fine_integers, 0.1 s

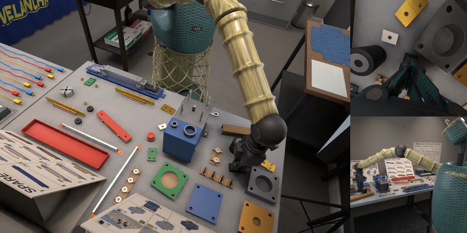R 971 -34 26, 0 0 -100, 96 -27 0, 0. Base. Camera 1212 -364 668, -60 18 -78, 19 98 8
97082,-3443,2608,-25035,-18931,47,0,0,0,0

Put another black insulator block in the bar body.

97186,-3421,2372,-25038,-18925,33,0,14,1,3
